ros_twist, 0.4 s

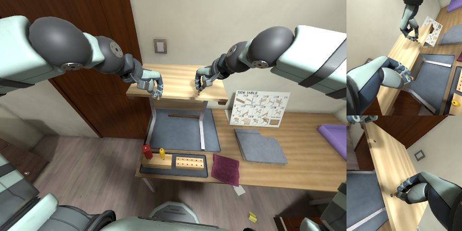R 548 -64 543, 14 4 -99, 84 52 14, 1, tips 13 32 104, 20 46 105, 5 46 105, -8 34 54. L 461 98 562, 4 -13 -99, -89 44 -10, 0, tips 13 -34 103, 19 -46 105, 5 -46 104, -9 -36 47. Base. Head 6 48. Camera 132 8 823, 67 6 -74, 10 -100 0

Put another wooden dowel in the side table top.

right_twist: {linear: {x: 0.001, y: 0.000, z: -0.001}, angular: {x: 0.00, y: 0.00, z: 0.00}}
right_gripper: {position: 0.000}
right_thumb: {thumb_x: 0.000, thumb_y: 0.000, thumb_z: 0.000}
right_index: {index_x: 0.000, index_y: 0.000, index_z: 0.000}
right_middle: {middle_x: 0.000, middle_y: 0.000, middle_z: 0.000}
right_ring: {ring_x: 0.000, ring_y: 0.000, ring_z: 0.000}
left_twist: {linear: {x: 0.170, y: 0.077, z: 0.006}, angular: {x: -0.01, y: -0.22, z: -0.07}}
left_gripper: {position: 0.000}
left_thumb: {thumb_x: 0.000, thumb_y: 0.000, thumb_z: 0.000}
left_index: {index_x: 0.000, index_y: 0.000, index_z: 0.000}
left_middle: {middle_x: 0.000, middle_y: 0.000, middle_z: 0.000}
left_ring: {ring_x: 0.000, ring_y: 0.000, ring_z: 0.000}
cmd_vel: {linear: {x: 0.000, y: 0.000}, angular: {z: 0.000}}
head: {pan: 0.00, tilt: 0.00}
